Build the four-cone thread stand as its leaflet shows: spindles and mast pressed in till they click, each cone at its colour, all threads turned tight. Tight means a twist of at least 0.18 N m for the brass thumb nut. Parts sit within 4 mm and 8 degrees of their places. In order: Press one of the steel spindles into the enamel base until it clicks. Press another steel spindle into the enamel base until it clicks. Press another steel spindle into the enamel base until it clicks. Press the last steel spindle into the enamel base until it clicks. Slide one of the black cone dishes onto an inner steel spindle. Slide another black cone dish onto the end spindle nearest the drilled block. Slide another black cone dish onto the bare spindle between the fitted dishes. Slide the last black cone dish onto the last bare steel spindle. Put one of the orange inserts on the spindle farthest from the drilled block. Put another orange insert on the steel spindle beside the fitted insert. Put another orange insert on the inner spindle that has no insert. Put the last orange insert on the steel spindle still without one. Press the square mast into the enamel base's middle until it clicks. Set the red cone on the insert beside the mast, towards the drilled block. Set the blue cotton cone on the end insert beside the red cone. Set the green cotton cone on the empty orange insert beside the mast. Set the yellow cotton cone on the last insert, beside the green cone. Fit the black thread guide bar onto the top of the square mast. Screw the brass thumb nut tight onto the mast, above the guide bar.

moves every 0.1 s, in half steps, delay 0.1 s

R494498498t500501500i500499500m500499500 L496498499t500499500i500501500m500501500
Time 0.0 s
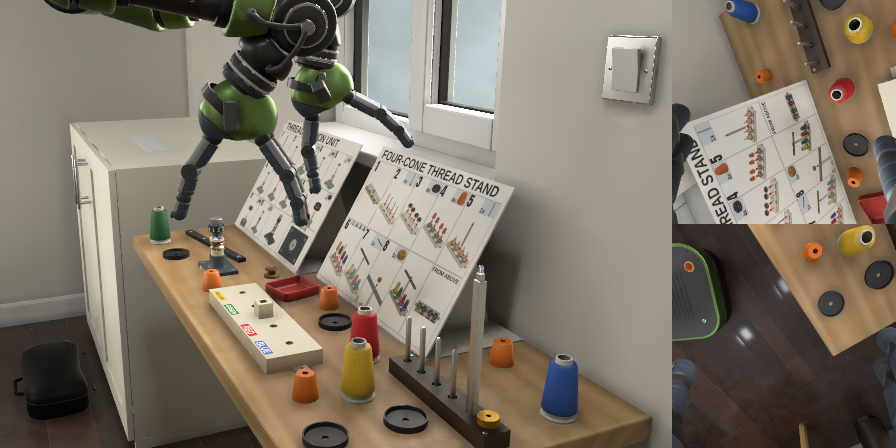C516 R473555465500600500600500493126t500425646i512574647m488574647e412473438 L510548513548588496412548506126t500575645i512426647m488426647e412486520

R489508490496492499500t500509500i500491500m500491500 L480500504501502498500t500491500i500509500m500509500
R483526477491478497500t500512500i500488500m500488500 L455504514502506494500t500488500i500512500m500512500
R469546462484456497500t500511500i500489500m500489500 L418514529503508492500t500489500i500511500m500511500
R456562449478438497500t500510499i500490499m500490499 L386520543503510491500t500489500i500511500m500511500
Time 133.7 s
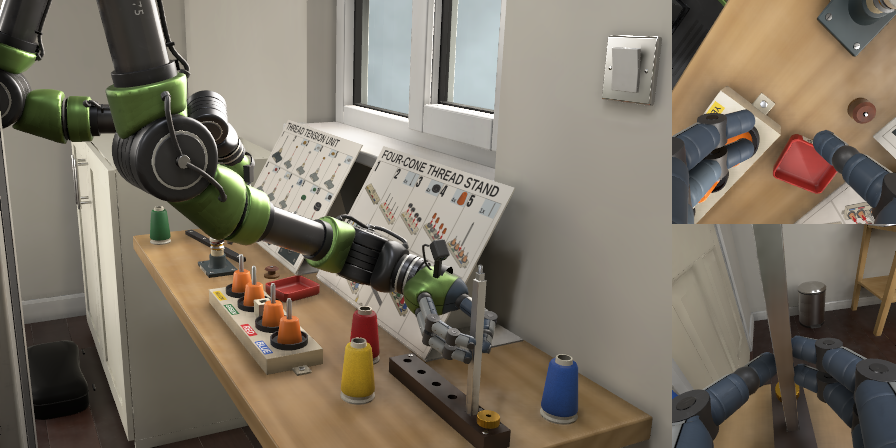C516 R546599467533527410406500466007t500488645i512512646m488512647e450539470 L454598590500600500550500586042t500530645i512471646m488471646e361531557

hold
hold
R498486499
R498474499
R498464499
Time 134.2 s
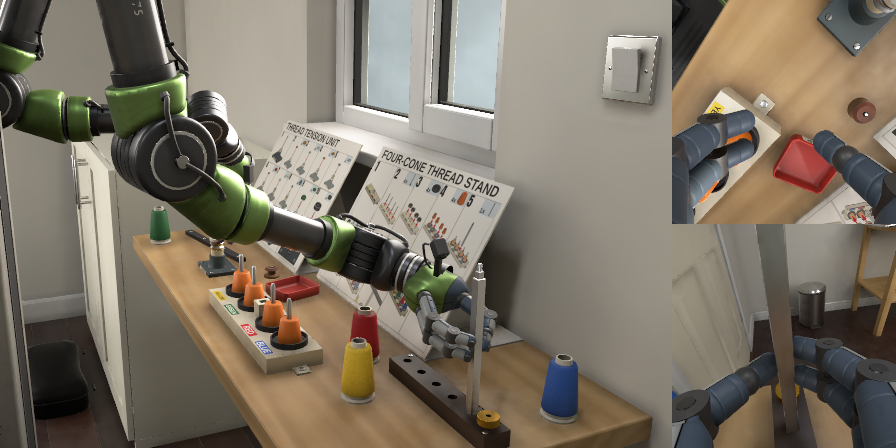C516 R546598467533527410406500466006t500489644i512512646m488512646e450539470 L454598590500600500550500586042t500530645i512471646m488471646e361531557

R496460501500498500500
R477460511502490501500
R456460529503482499500
R427456551506476496500
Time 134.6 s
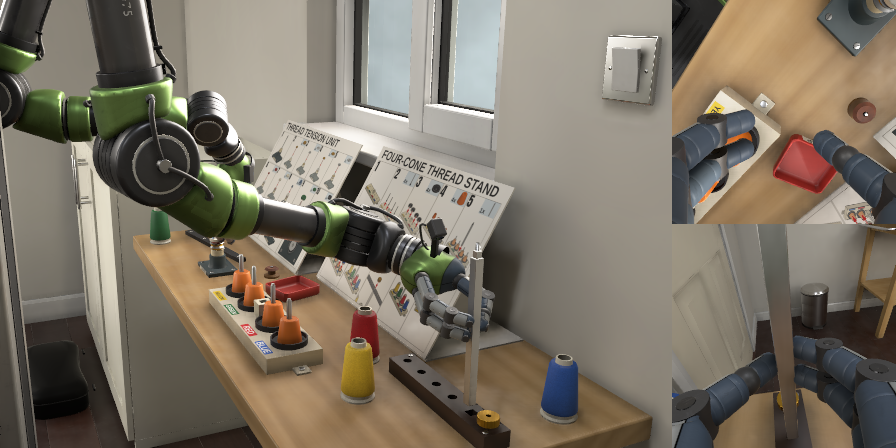C516 R544591469536528411407500463006t500489644i512512646m488512646e445540467 L454598590500600500550500586042t500530645i512471646m488471646e361531557

R410448571508472494500
R401444584509468493500
R400444593509468493500
R401448597509466493500
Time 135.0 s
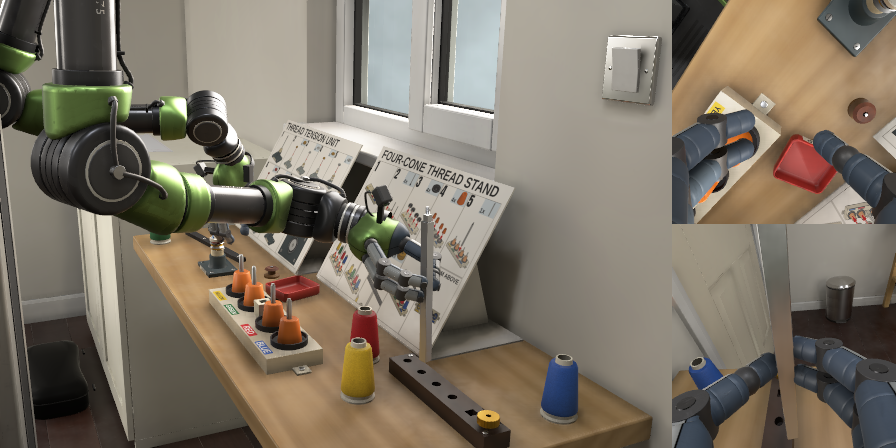C516 R529582482553531421416506446006t500489644i512512646m488512646e433540456 L454598590500600500550500586042t500530645i512471646m488471646e361531557

R404450600508466494500
R407454603506464494500
R408456606504462493500
R410460608503458491500
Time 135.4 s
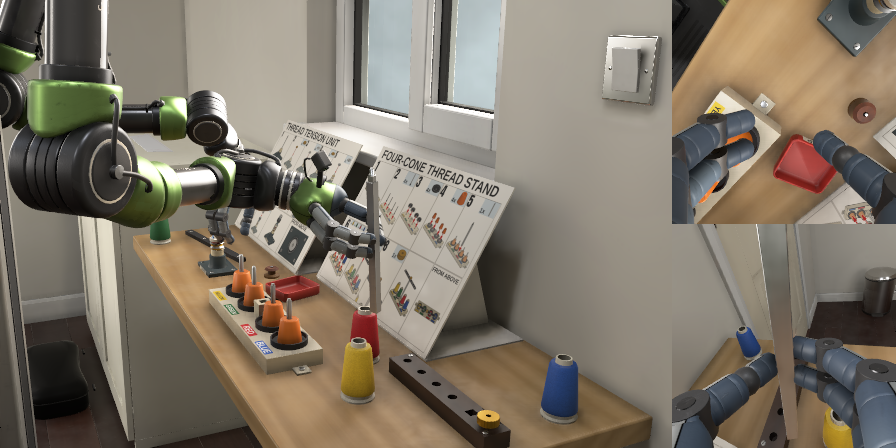C516 R512573501570532436430512429006t500489644i512512646m488512646e432538446 L454598590500600500550500586042t500530645i512471646m488471646e361531557

R409464610501454492500t500516493i500485494
R407472610498450493500
R405480609494444494500
R402492606491436495500
